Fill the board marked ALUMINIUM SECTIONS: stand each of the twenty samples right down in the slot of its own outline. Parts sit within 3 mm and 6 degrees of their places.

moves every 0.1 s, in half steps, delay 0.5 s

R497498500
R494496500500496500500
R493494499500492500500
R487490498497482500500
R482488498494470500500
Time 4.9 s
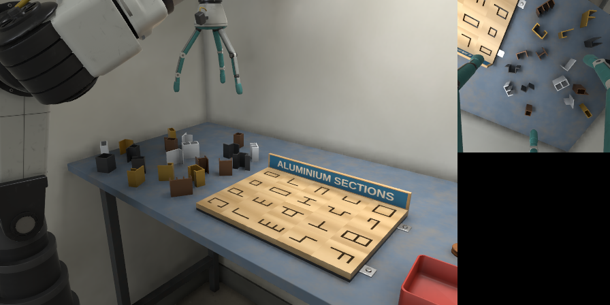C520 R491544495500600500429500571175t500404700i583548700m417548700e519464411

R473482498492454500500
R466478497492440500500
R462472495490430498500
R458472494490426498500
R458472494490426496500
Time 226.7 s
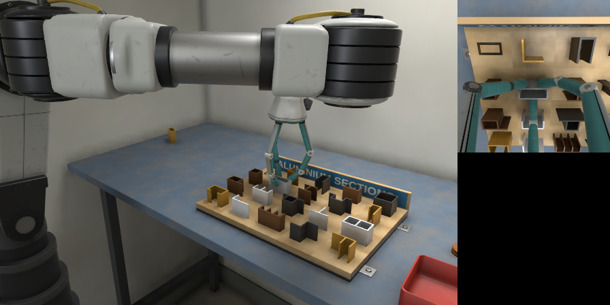C520 R532592449495600496530498405023t500483698i513506697m480510700e537513363

Rt500497499i502502499m499501499
Rt500497500i503502500m498501500
R497490500m498501500
R497482500501500499500i503502501m499501500
R497468500503500497500t500497501i504504501e499484490
R496460499504500496500i504504502
R496452499506500494500t500497501m501500500
R496452499t500498501i502502501
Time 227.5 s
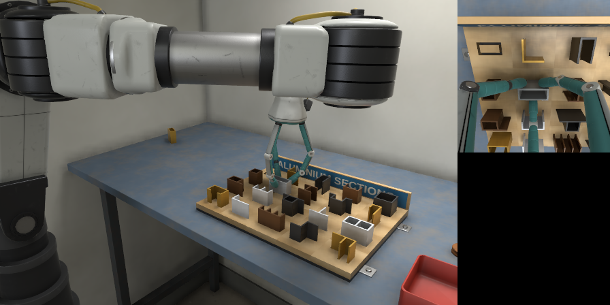C520 R532592449495600496530498405030t500479697i516507697m478512700e537513363

R497460500503500494500
R497472500
R497484500
hold
hold
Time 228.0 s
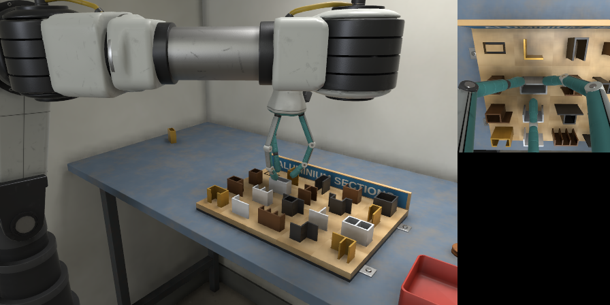C520 R532586449497600499530499405037t500476699i521512699m477513700e536510361

hold
B503503500
B512510500
B522518499
R494498508500500500500 B526521499
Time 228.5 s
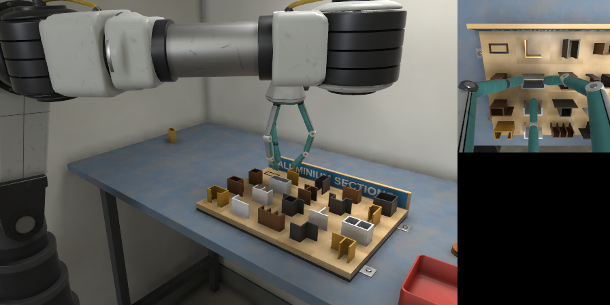C520 R532581449500600500530500405039t500474699i522513699m478513700e536508360

B521517500
hold
hold
hold
hold
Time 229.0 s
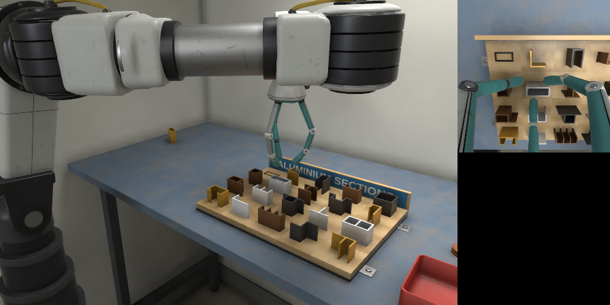C520 R534581456499600500530500405039t500474699i522513699m478513700e537508367

hold
hold
hold
hold
hold
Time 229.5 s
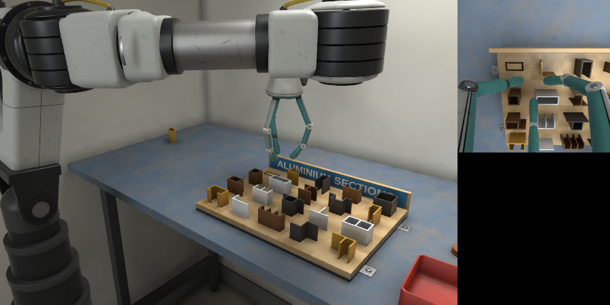C520 R534581461500600500530501405039t500474699i522513699m478513700e537508372

hold
hold
R490498507500502500500t500503500i498499500m503499500
R480498520500506500500t500504499i495497499m506497499
R461498541500512500500t500501500i499499500m502499500
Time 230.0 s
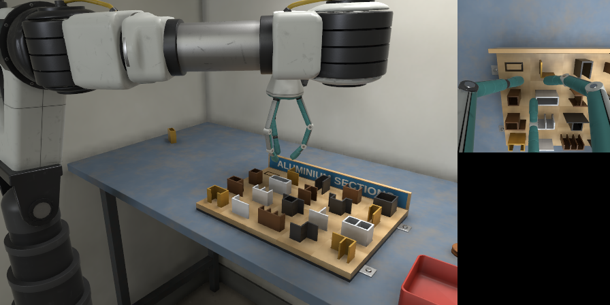C520 R533581462500600500530500405039t500474699i522513699m478513700e538508373

R446498559500518500500t500502499i497498499m503498499
R424496583500524500500t500500501i501501501m499501501
R409496601500530500500
R394496615500534500500i501501501e495496634
R389498621500536500500m499500500e486494640
R387498622501538499500
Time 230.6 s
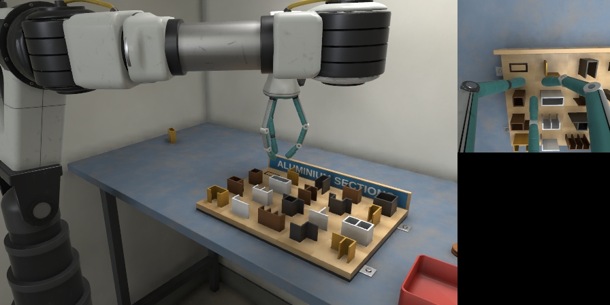C520 R531581464499600500527500404031t500478699i519511699m482511699e538508376

R389498621501538499500
R389498621501538499500
R389498621500536500500
R389498621500536500500
R389498621500538500500
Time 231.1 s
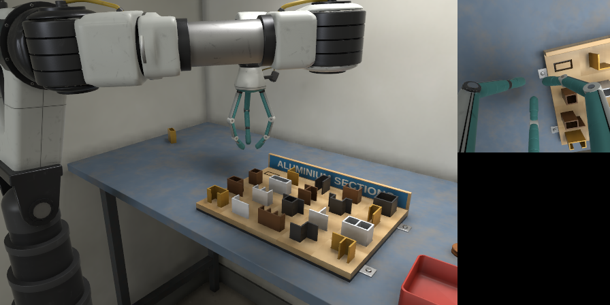C520 R512581486499600500505500400033t500477700i520512700m481511700e538507401

R389498621503538500500
R387496622503538500500
R389496621503536500500
R391498618501536499500
R403500607501532499500
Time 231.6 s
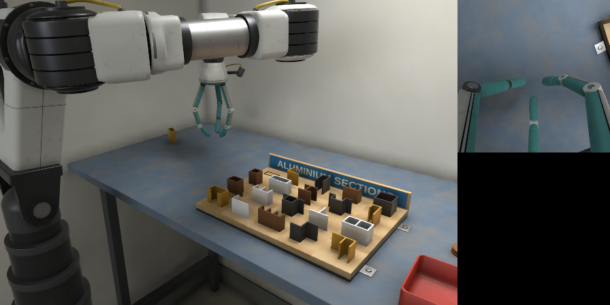C520 R489581513500600499477499403033t500477700i520512700m480511700e528507434

R416500591501528499500
R436508569503520500500
R454516548503514500500
R474520525503508500500
R489518511
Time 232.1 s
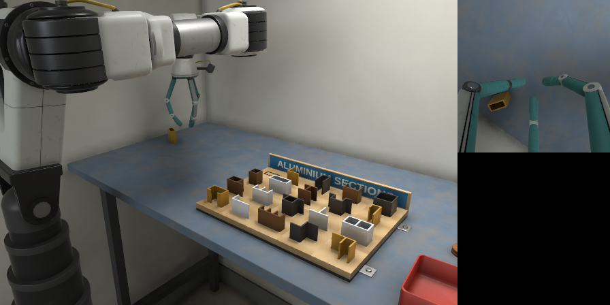C520 R465581540500600499451499413033t500477700i520512700m480511700e506508461

R496512501501502499500
hold
hold
hold
hold
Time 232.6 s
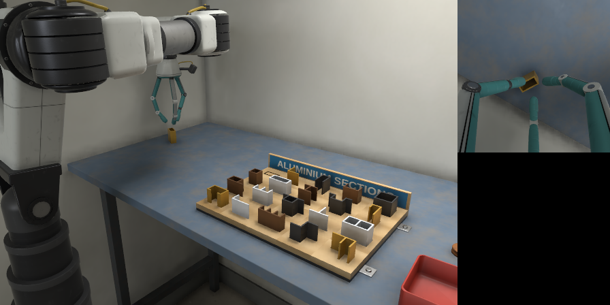C520 R452583555500600499438499422033t500477700i520512700m480511700e489509473

hold
hold
R500498497
hold
hold
hold
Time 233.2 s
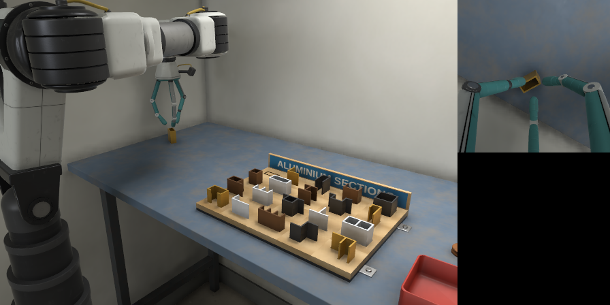C520 R452585555500600500437500422033t500477700i520512700m480511700e488510474

hold
R497502500
R497508500
R497518500
R497526500
R497532500
R497532500
R497526500
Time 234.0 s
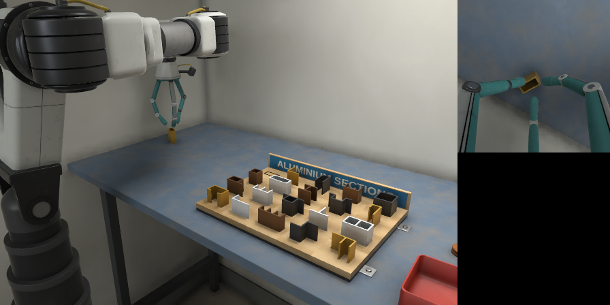C520 R452585555500600500437500422033t500477700i520512700m480511700e489510473

R499518499
R499508499
hold
hold
Rt500504500i497498500m503498500
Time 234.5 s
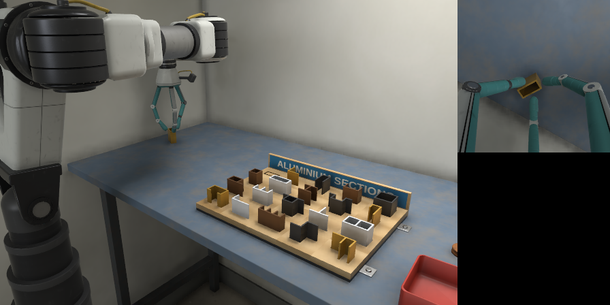C520 R452591555500600500437500422033t500477700i520512700m480511700e488513474

Rt500506500i495497500m505497500
Rt500506500i495497500m505497500
Rt500506500i495497500m505497500
Rt500502499i498499499m503498499
Rt500506497i493496497m508495496
Rt500509497i490494496m512493495
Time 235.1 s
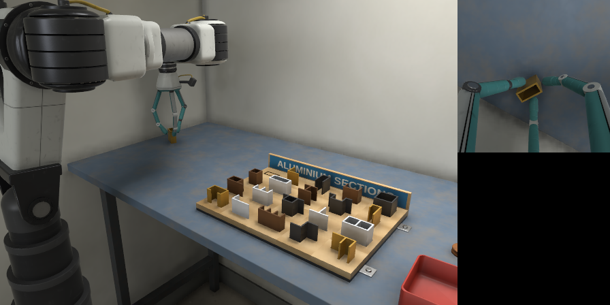C520 R452593555500600500437500422031t500479700i519511700m481511700e488514474

hold
hold
Rm510492496
hold
hold
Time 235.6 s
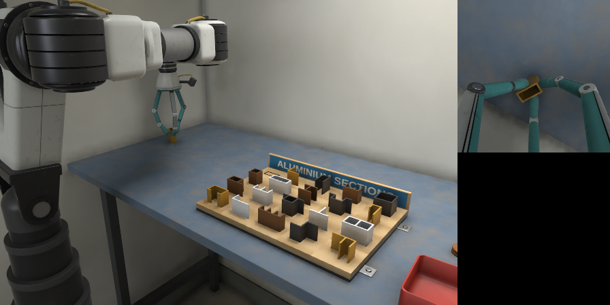C520 R452593555500600500437500422021t500484699i514508699m485509700e488514474

R497488500
R499476499i492496497m509491496
R503454494500498500500
R510436485
R527426468501494501500
R546428449500492500500
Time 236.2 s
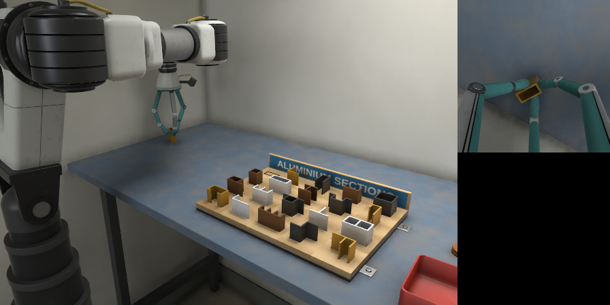C520 R452593555500600500437500422018t500485699i512507699m486509699e488514474

R566446427500490500500
R581464409500486500500
R597484393499484501500t500508497i494496498m509491496
R604492386499484501500
R607498384499484501500
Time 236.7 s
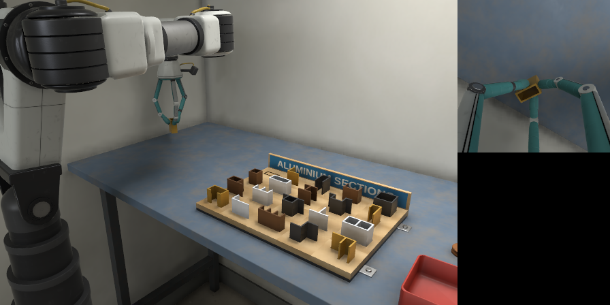C520 R455582552500600500439500421018t500485699i512508699m485509699e492509472

R606498382500482500500
R604498384500482500500e583498373
R604498384500482500500
R606498385499482501500
R606498385497482500500
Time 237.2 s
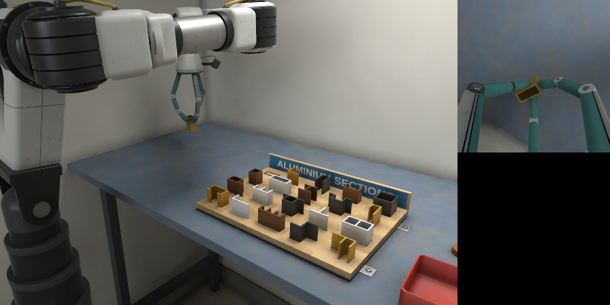C520 R474576531500600501448501415018t500484699i512507699m485508699e513505454

R606498385497484500500
R604498386499484499500
R603498388500484500500
R597498393500484500500
R583504407500486500500e507504390
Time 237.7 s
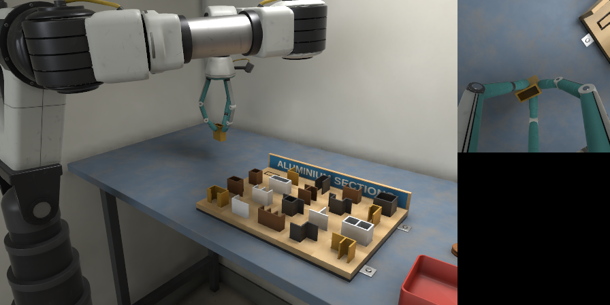C520 R498577505499600502460501408018t500484699i512507699m485508699e532506425

R567510426499488499500e502504411
R546522447497492500500e499508442
R529532466i495496498e499514462
R513532485
R503524494500498500500
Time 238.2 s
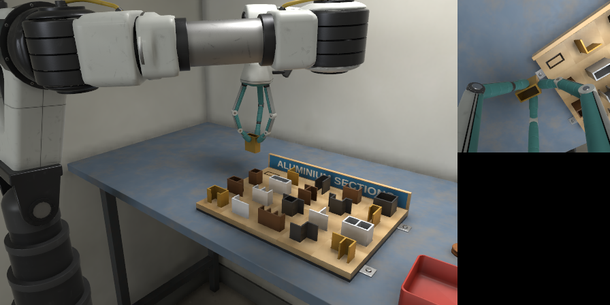C520 R521577481498600502471502404018t500484699i512507699m485508699e539507395

hold
R497504500
hold
hold
hold
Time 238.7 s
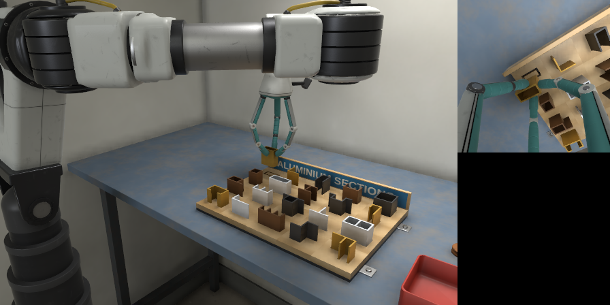C520 R529583471498600501476500403019t500484699i512507699m485508699e539509382

Ri496497499m509490496
hold
R496496501
hold
hold
R501504501499496499500
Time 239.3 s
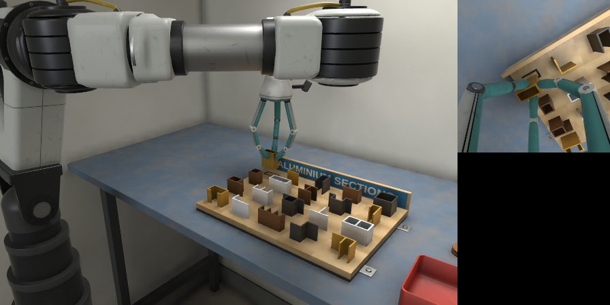C520 R529584471498600501477501403019t500484699i512507699m485508699e539510382

R507512501499492499500
R508518500
R506516500
R501512499501498499500
R499510499
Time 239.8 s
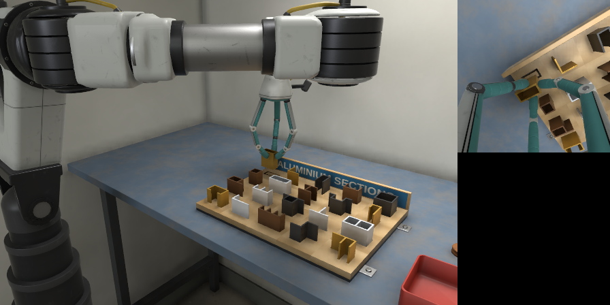C520 R529584471498600501477501403019t500484699i512507699m485508699e539510382

R497510500
R497510500
R497510500
R497510500
R497510500
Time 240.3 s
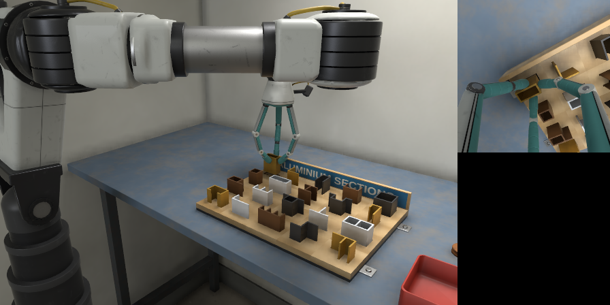C520 R531587471499600501481501402019t500484699i512507699m485508699e539511382

R497510500
R497508500
R497504500
hold
hold
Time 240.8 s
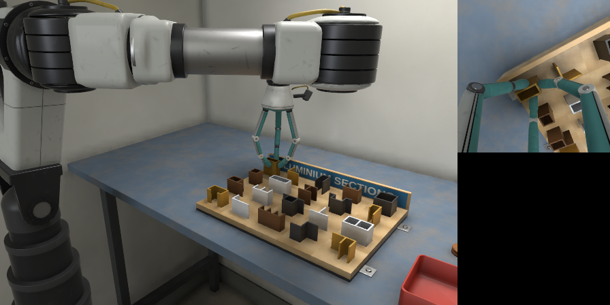C520 R531590471499600501481501402019t500484699i512507699m485508699e539512382

hold
R497498500t500504499i498498499m505495498
R497500500t500501500i500500501m500500501
Rt500499500i501501500m499500500
Rt500498500i501501500m499501500
Ri502501499m498501499
R497496500t500497500i503501500m498501500
R497490500i503501500m498501500
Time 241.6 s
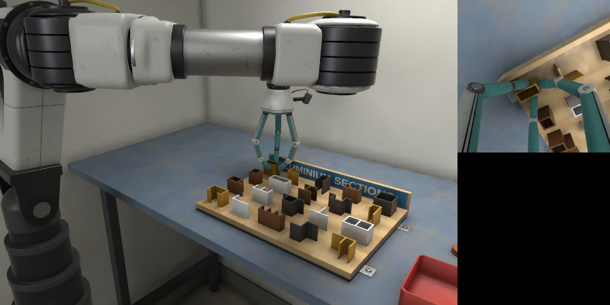C520 R531592471499600501481501402019t500484699i512507699m485508699e539513382

R497480500499500499500t500498500i503502500
R497468500t500499500
R496460501i502501500
R496462501499500499500
R497470500
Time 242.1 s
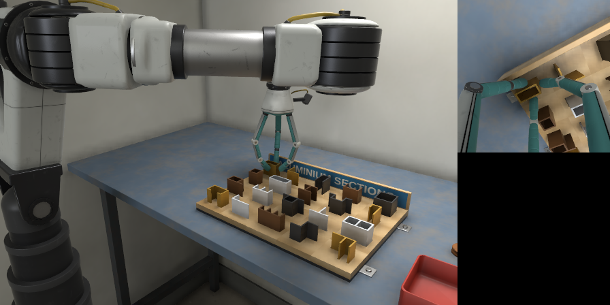C520 R531592471499600501481501402026t500480699i515509699m482510699e539513382

R497482500
hold
hold
hold
R499490496t500494500i505503500m495503500
